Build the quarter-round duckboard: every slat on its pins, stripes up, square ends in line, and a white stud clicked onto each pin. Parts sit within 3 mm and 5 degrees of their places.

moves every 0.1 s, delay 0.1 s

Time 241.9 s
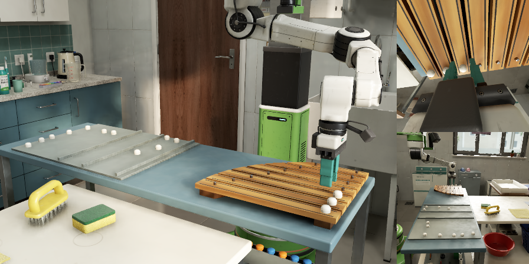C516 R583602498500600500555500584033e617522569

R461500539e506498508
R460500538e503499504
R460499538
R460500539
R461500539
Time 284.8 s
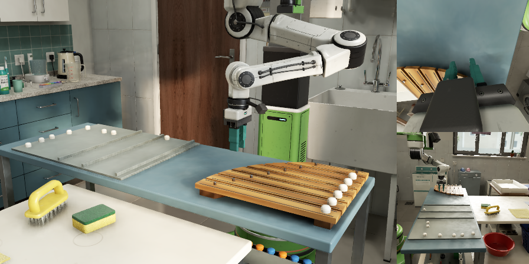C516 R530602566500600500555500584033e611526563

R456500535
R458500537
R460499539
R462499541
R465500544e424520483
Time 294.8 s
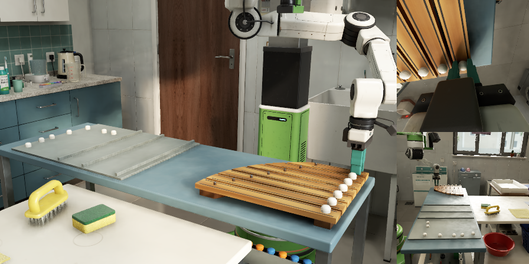C516 R617610534500600500555500584021e633511604

R500508500
hold
hold
R500505500
R500502500
R500500500
R500498500
R500497500
hold
hold
R500497500500500500512
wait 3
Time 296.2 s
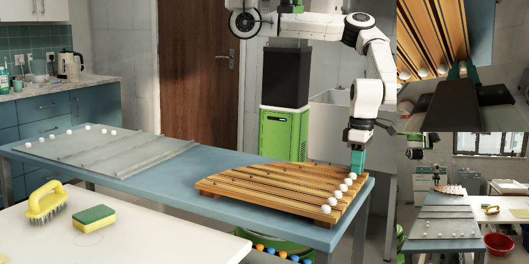C516 R617610534500600500555500584021e633512604

hold
hold
hold
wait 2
R499493500
R496485502
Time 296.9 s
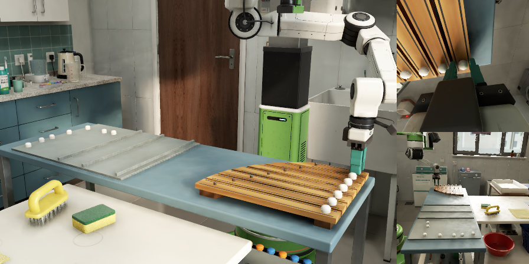C516 R617609534500600500555500584033e634511604

R483482507e501484502
R467484514e501483501
R456490518
R450497521
R447500522
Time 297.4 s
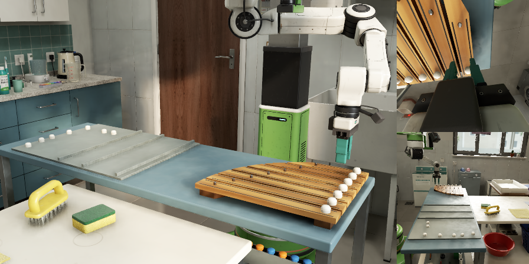C516 R605602538500600500555500584033e634504605

R447500522e496497484
R447500522
R447499521
R447499521
R447500522
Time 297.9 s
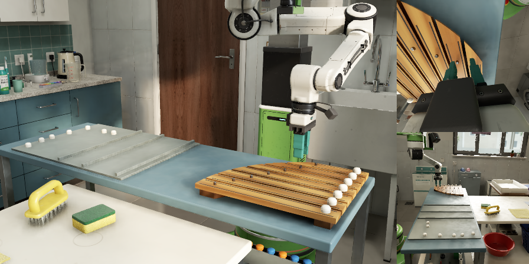C516 R576602550500600500555500584033e632505597

R448500523
R448499523
R448499523
R448500524
R449500526
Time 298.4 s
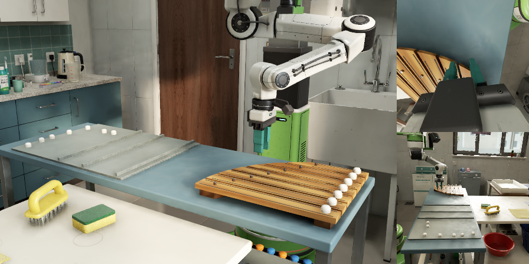C516 R548602561500600500555500584033e624515579

R450500527
R450500527
R450500528
R451500530
R452500531
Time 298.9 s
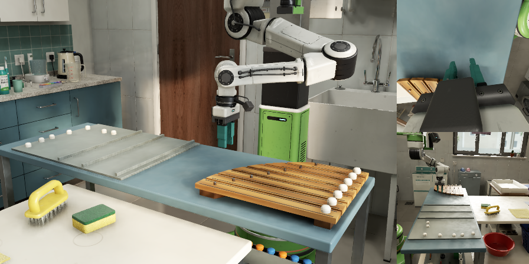C516 R521602575500600500555500584033e601534556

R453499531
R453500532e425528481
R454500533e420516482
R454500534e416505484
R455500535e418504493
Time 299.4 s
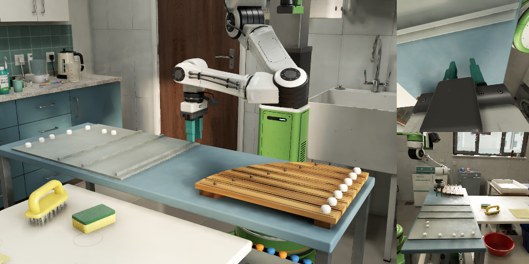C516 R496602592500600500555500584033e563550543

R455500535e420500500
R456500536e425502509
R456499537e431505516
R457499538e433497519
R457500538e436494522
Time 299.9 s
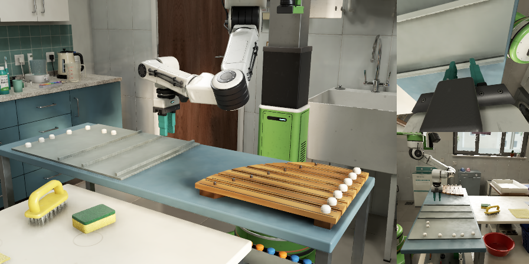C516 R472602610500600500555500584033e521551544

R457500538e443498527
R458500538e450502532
R458499537e454500534
R457500537e457498536
R457500537e460496537
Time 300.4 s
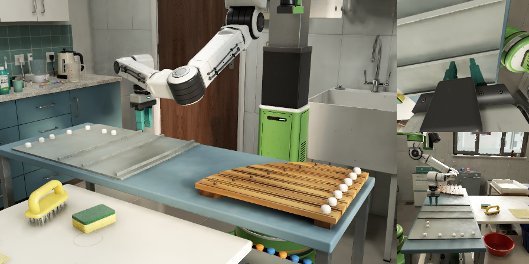C516 R449602631501600500555500584033e490550559

R457500537e463494538
R457500537e465493540
R457500536e468491541
R461504532
R467509527
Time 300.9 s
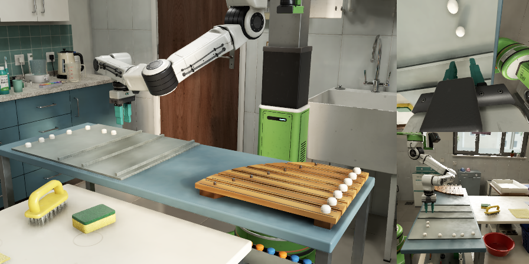C516 R427602651501600500555500584033e470547581

R478511517
R488510507
R495507500
hold
hold
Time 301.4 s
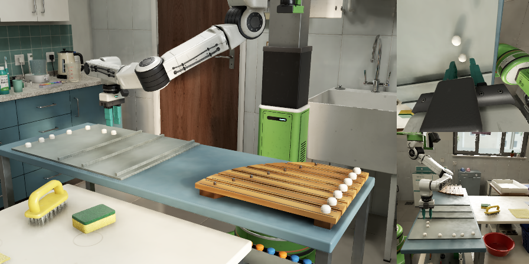C516 R416607659500600500555500584033e465547592

hold
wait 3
R500504500
R500510501
R500515501
R499516500
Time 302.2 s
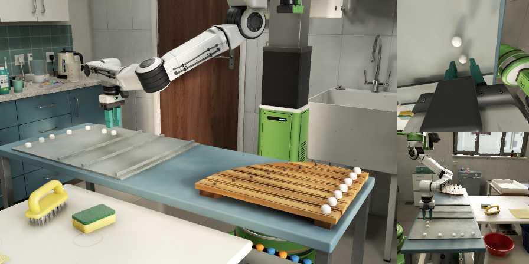C516 R416609659500600500555500584033e465548592

R499515500
R500512500
R501507500
hold
hold
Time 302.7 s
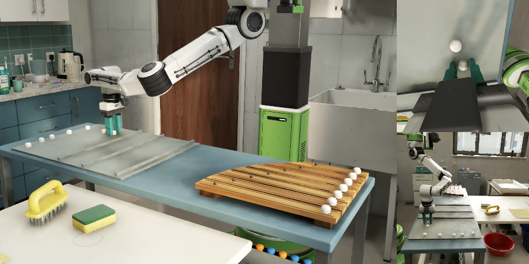C516 R416616659500600500555500584033e466551593

R500499500500500500467
hold
hold
hold
hold
hold
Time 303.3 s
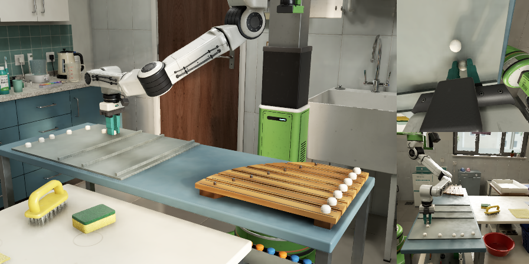C516 R416616659500600500555500584021e466551593

hold
hold
R500493500
R500484499e496490495
R501470497
R505460493
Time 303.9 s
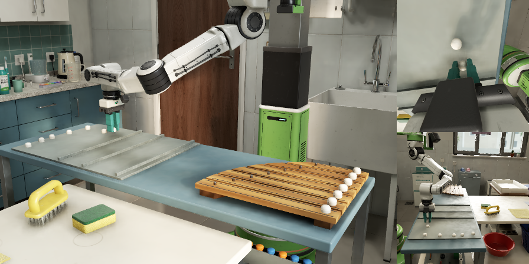C516 R416611658500600500555500584021e466549592

R513464481
R522476467
R527489457e524500457
R530497454
R531500453
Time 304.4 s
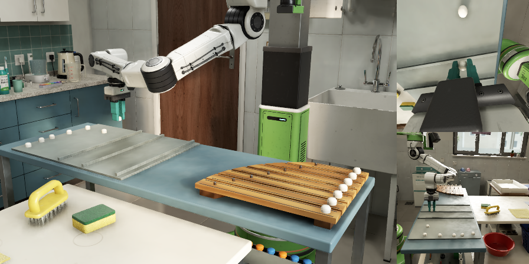C516 R426598644499600500555500584021e471545577

R531500453
R531500454e539502461
R531501454e541499463
R530501453
R530500453
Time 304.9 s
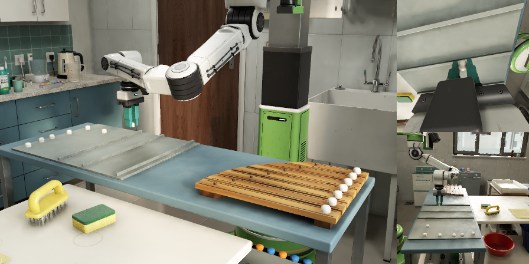C516 R442598619499600500555500584021e492547556

R530500453
R530500454
R530500454e551491476
R530500454e552489479
R530500454e553489484
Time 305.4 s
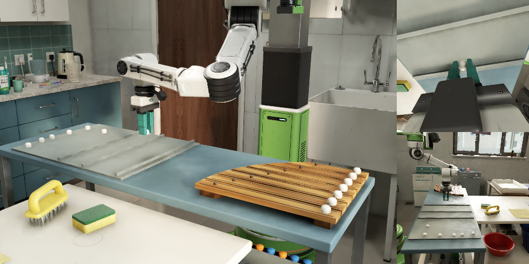C516 R458598594500600500555500584021e519545542

R530500454
R530499453
R530500454
R530500454
R530499454
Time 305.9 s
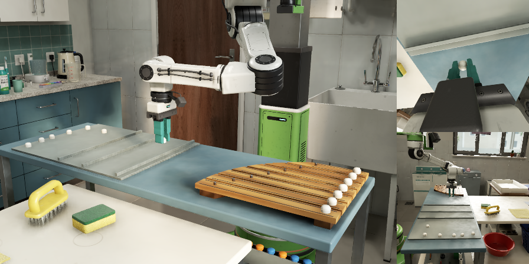C516 R475599570500600500555500584021e548539536

R530499454e544486503
R530500454e542484504
R530500454
R530500453
R530500453
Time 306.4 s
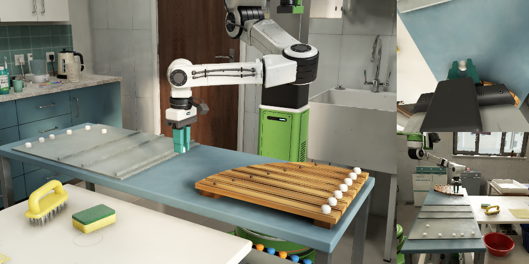C516 R491598545500600500555500584021e571532538

R530499453
R530499454
R529500455e519491507
R527502459e514492505
R523504465
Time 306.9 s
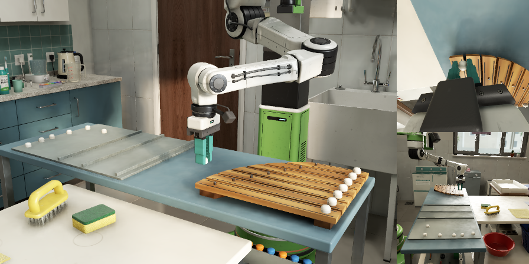C516 R507598521500600501555500584021e585528543

R515507476
R508508487
R503506496
hold
hold
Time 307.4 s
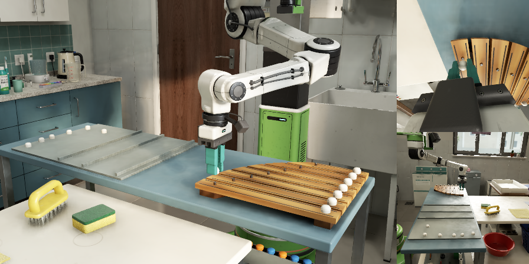C516 R513602512500600500555500584021e587528544

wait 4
R500504500
R500508500
R500511500
R500512500
R500510500
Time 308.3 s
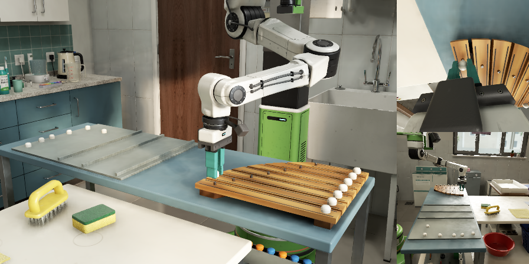C516 R513605512500600500555500584021e587530545

R500508501
R500506500
R500505500
hold
hold
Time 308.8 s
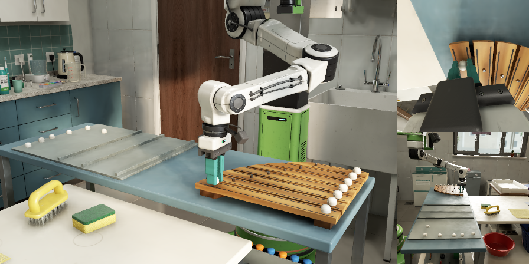C516 R513609512500600500555500584021e586533545

hold
R500504500
R500507500
R500507500
R500508500
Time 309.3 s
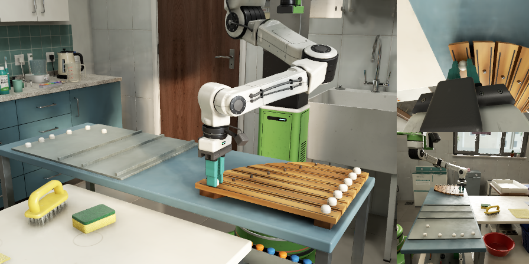C516 R513610512500600500555500584021e586533545

hold
hold
R500505500
R500502500
R500500500
R500498500
R500497500
hold
hold
R500497500500500500512
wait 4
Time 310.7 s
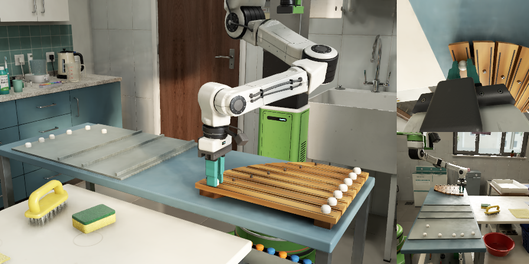C516 R513610512500600500555500584021e586533545

hold
hold
hold
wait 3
R500493501e501493498
R498486503
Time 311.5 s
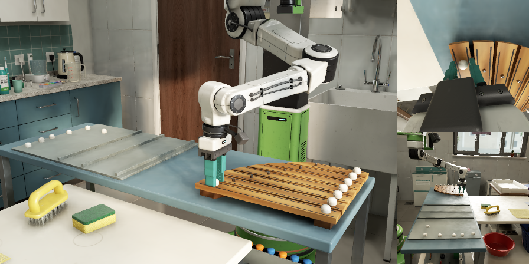C516 R513609512500600500555500584033e586533545

R490482514
R480484528
R473490539
R470496544e483504493
R468499546e478504491
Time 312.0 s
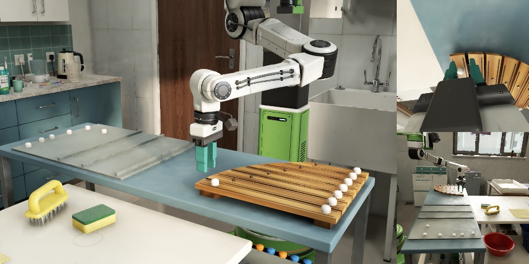C516 R506602522500600500555500584033e584530543

R468500546
R468500546
R468500547
R468500547
R469500546
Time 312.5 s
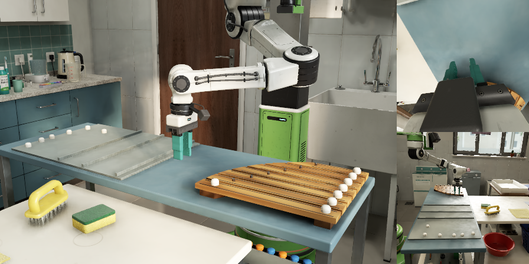C516 R488602547500600500555500584033e570535539

R468499546
R468499546e453510497
R468500546e450510500
R468500546e449511503
R468500546
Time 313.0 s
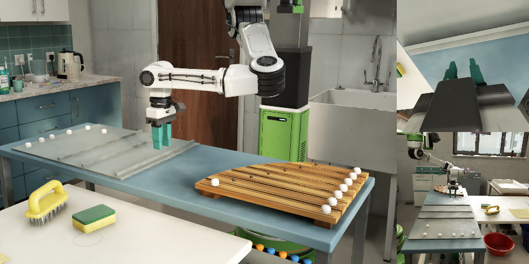C516 R471602571500600500555500584033e546541537

R469500546
R469499546
R468499546
R468500546e447506521
R468500547e448504524
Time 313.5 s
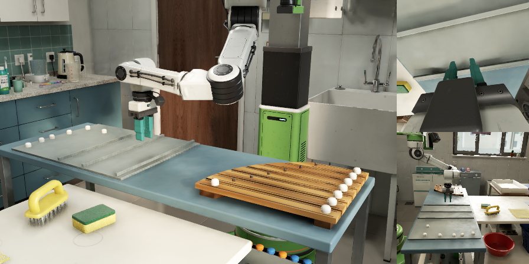C516 R454602595500600500555500584033e518547543

R468500546e450503527
R469500546e453502530
R469500546
R468499546
R468499546
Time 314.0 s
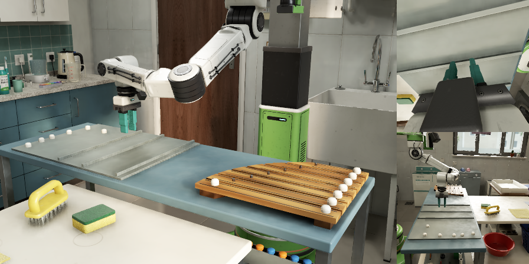C516 R437602620501600500555500584033e491549558

R468500546
R468500545e464493540
R468499545e466490541
R468499546e469490544
R469501545e473491546
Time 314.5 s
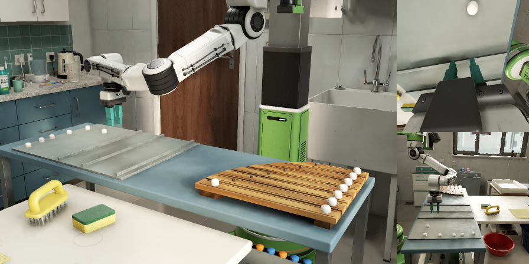C516 R420602644501600500555500584033e470546579

R471504540
R475508533
R484511521
R492510510
R497507502
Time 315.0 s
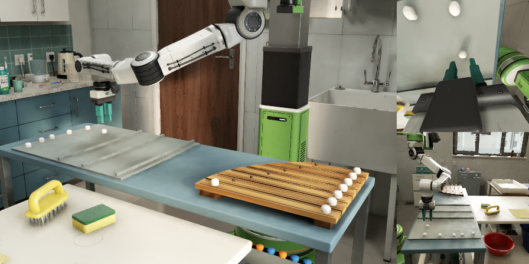C516 R406605663501600500555500584033e460543601

hold
hold
hold
hold
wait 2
R500505500
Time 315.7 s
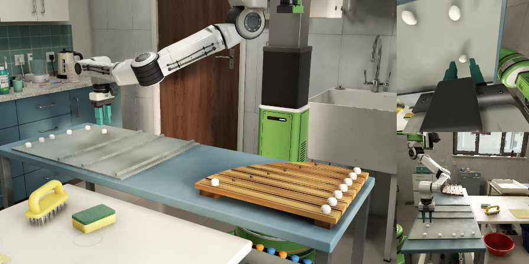C516 R405607664500600500555500584033e460544602

R500510500
R500515500
R499516500
R500515501
R500512500
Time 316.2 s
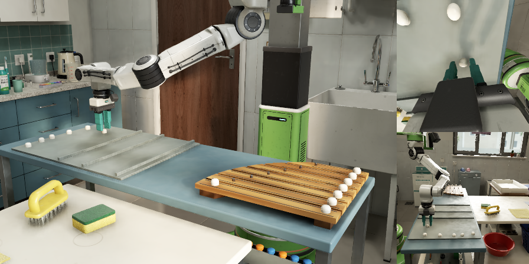C516 R405614664500600500555500584033e461546603

R500506500
hold
hold
R500500500500500500467
hold
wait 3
